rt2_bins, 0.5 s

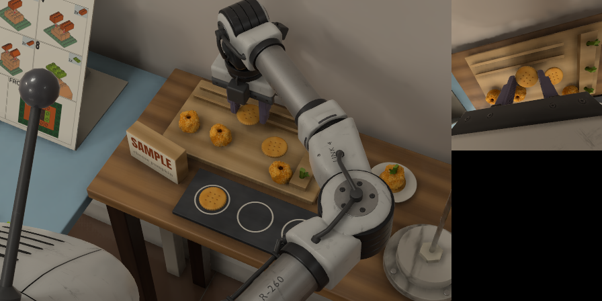R 813 213 836, 9 1 -100, 12 -99 0, 45. Camera 88 -256 1840, 50 36 -79, 56 -83 -3

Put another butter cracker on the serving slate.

0 53 71 130 128 128 128 157
